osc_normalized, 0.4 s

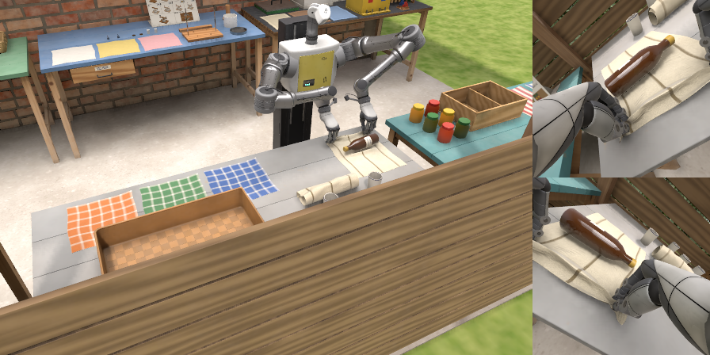R 485 -98 17, 0 0 -100, 100 1 0, 0, tips 17 44 135, 26 55 136, 5 55 135, -11 51 131. L 484 110 16, 0 0 -100, -100 -1 0, 0, tips 18 -45 134, 25 -59 134, 8 -56 136, -11 -52 132. Base. Camera 1966 -1145 1188, -71 33 -62, 42 91 0

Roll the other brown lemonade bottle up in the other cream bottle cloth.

[0.007, 0.005, -0.001, 0.000, 0.000, 0.000, 1.00, 0.000, 0.000, 0.000, 0.000, 0.000, 0.000, 0.000, 0.000, 0.000, 0.000, 0.000, 0.000, 0.007, -0.002, -0.005, 0.000, 0.000, 0.000, 1.00, 0.000, 0.000, 0.000, 0.000, 0.000, 0.000, 0.000, 0.000, 0.000, 0.000, 0.000, 0.000, 0.000, 0.000, 0.000]
